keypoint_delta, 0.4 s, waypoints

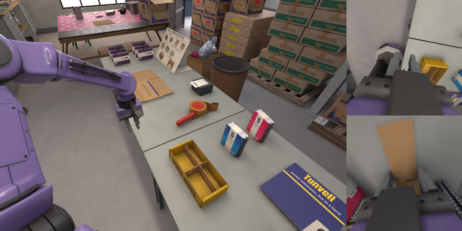R 713 688 59, 0 100 0, 88 0 48, 62. L -171 504 478, 0 100 -1, 88 0 47, 26. Base. Head 26 43. Camera 700, 0 68 74, 100 0 0

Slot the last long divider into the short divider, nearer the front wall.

R499494501506500503495500497 L507499496504500497500501503 B500500500
